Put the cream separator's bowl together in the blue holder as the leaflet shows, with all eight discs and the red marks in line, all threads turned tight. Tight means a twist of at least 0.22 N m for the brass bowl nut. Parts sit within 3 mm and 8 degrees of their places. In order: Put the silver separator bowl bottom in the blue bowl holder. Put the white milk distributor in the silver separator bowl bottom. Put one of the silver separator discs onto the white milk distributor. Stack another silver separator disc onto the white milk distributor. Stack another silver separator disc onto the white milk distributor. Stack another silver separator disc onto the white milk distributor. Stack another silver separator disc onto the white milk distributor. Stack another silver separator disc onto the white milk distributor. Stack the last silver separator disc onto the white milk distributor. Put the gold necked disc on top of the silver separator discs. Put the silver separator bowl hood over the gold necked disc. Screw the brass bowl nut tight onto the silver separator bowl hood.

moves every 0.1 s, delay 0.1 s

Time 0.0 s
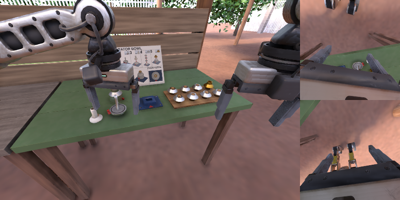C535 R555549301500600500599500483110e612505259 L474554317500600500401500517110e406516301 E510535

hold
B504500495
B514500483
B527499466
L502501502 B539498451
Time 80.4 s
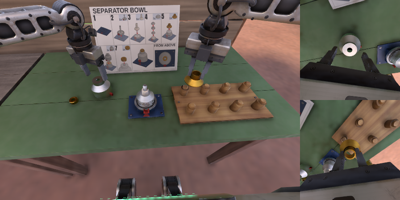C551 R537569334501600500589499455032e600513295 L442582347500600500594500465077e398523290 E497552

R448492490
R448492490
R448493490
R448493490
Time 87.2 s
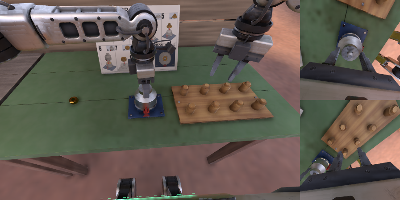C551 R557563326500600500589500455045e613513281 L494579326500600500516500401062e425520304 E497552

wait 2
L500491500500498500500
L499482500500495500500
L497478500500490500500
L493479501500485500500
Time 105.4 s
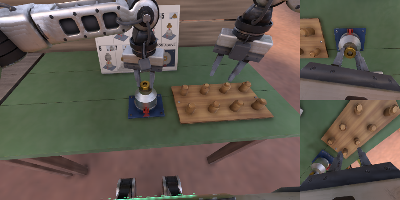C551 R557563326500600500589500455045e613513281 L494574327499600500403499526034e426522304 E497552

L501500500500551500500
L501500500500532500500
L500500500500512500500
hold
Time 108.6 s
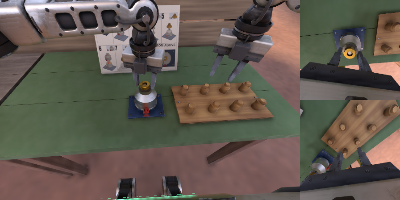C551 R557563326500600500589500455045e613513281 L494574327500600500600500496046e426518303 E497552

L500500500500446500500
L500500500500446500500
L500500500500446500500
L500500500500449500500e501492499
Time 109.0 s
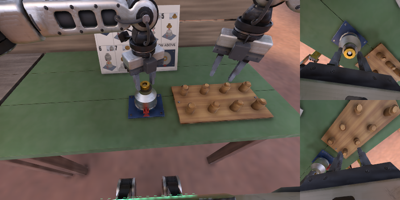C551 R557563326500600500589500455045e613513281 L494574327500600500579500561046e426517303 E497552

L500500500500468500500
L501500500500488500500
hold
L500500500
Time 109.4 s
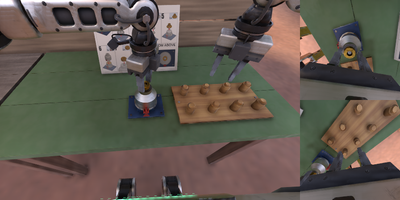C551 R557563326500600500589500455045e613513281 L494574327500600501541499591046e426515303 E497552

L499500500500501500479
hold
L500500500
hold
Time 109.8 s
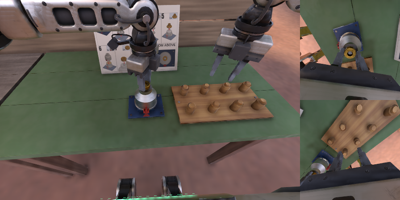C551 R557563326500600500589500455045e613513281 L494574327500600500541500591035e426515303 E497552

L500500500500504500500
L500500500500522500500
L500500500500542500500
L500500500500552500500
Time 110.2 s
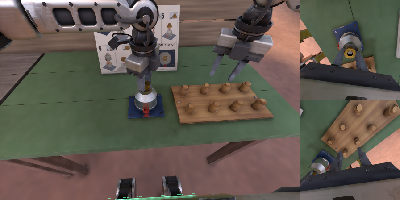C551 R557563326500600500589500455045e613513281 L494574327500600500553500585034e426515303 E497552

L500500501500554500500
L500500501500555500500
L500500500500555500500
L500500500501554500500
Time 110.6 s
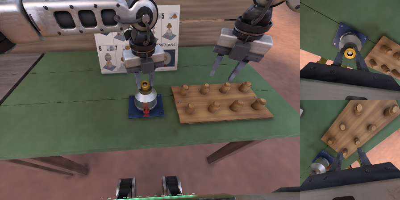C551 R557563326500600500589500455045e613513281 L494574327500600500598500522034e426518303 E497552

L501500500501554500500
L501500501500555500500
L501500501500555500500
L500500501501554500500
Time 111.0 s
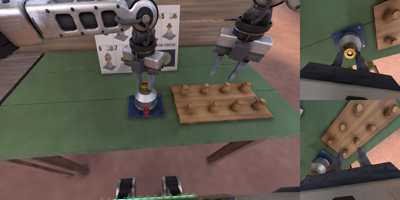C551 R557563326500600500589500455045e613513281 L494574327500600499577500437034e426520304 E497552

L500500500501554500500
L500500501501555500500
L501500501501555500500
L501500501501554500500
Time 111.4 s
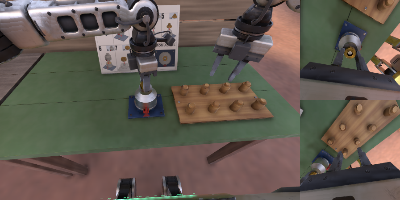C551 R557563326500600500589500455045e613513281 L494574326500600499518500402034e426521304 E497552

L501500501501554499500
L501500501501555499500
L501500501501555499500
L501500501501555499500
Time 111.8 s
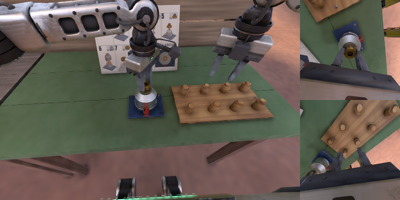C551 R557563326500600500589500455045e613513281 L494574327499600499442499419034e426522304 E497552

L501500501501555499500
L501500500501554499500
L501500500500554499500
L501500500500555499500
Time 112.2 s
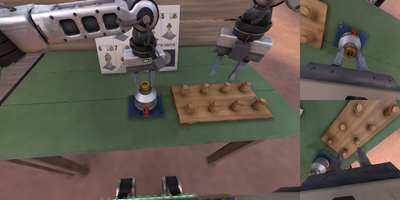C551 R557563326500600500589500455045e613513281 L494574327499600500401499486034e426523304 E497552

L501500500500555499500e500499500
L501500500500554499500
L501500500500551499500
L501500500500532499500
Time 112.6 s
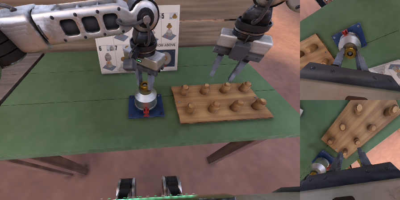C551 R557563326500600500589500455045e613513281 L494574327499600500428499569034e426523304 E497552

L501500500500512499500
hold
hold
L500500500500500499512
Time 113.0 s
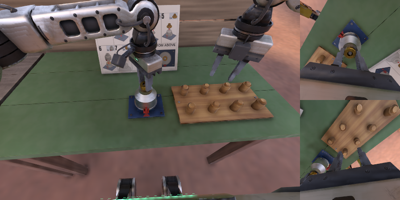C551 R557563326500600500589500455045e613513281 L494574327499600500442499582034e426523304 E497552

hold
hold
hold
L500500500500496500500
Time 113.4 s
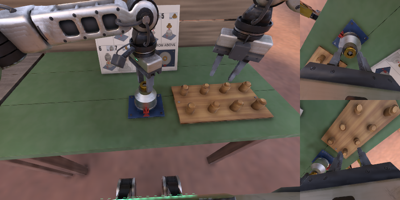C551 R557563326500600500589500455045e613513281 L494574327500600500442500582046e426523304 E497552

L500500500500477500500
L500500500500457500500
L500500500499448500500
L500500500499446500500
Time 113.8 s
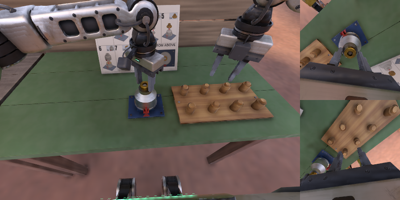C551 R557563326500600500589500455045e613513281 L494574327500600500414500551046e426523304 E497552

L500500500500446500500
L500500500500446500500
L500500501500446500500
L500500501500445500500e501495500
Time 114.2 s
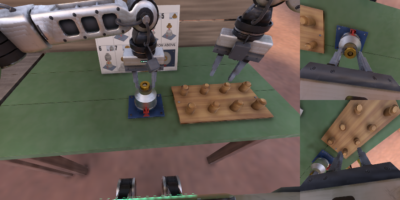C551 R557563326500600500589500455045e613513281 L494574327500600500404500474046e426523304 E497552

L500500500500445500500
L500500499500446500500
L500500499500446500500
L500500500500446500500
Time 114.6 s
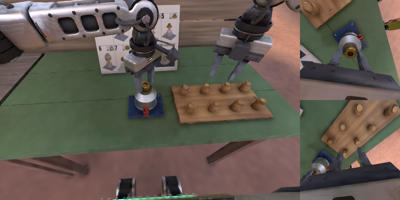C551 R557563326500600500589500455045e613513281 L494574327500600500452500412046e426521304 E497552

L500500500500446500500
L500500500500446500500
L500500500500446500500
L500500500500445500500
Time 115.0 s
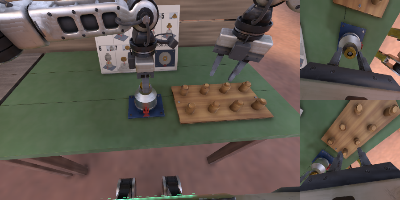C551 R557563326500600500589500455045e613513281 L494574327500600500520500402046e426521304 E497552

L500500500500445500500
L500500500500446500500
L500500500500446500500e499493499
L500500500500446500500
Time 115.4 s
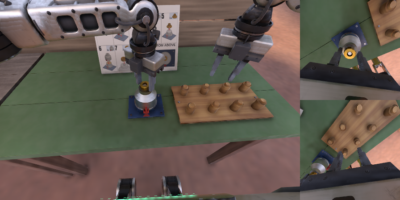C551 R557563326500600500589500455045e613513281 L494574327500600500585500447046e426520304 E497552

L500500500500446500500
L500500500500446500500
L500500500500445500500
L500500500500445500500
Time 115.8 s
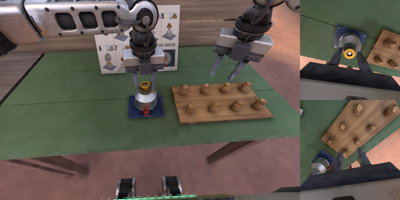C551 R557563326500600500589500455045e613513281 L494574327500600500597500524046e426518303 E497552

L500500500500446500500
L500500500499450500500
L500500500499468500500
L500500500500488500500
